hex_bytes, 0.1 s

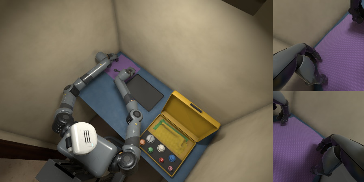R -71 1228 734, -12 99 8, 57 0 82, 49, tips 16 14 124, 26 79 125, 6 79 124, -13 40 67. L -213 1228 866, -8 99 12, -69 3 -73, 48, tips 17 -15 123, 26 -79 125, 6 -79 124, -13 -40 67. Camera 1261, 0 91 42, 100 0 0

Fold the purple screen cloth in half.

7FD80F8107E08098097DF8008008008008008008008008008008008008057F6813800800800805800800800800800800800800800800800800
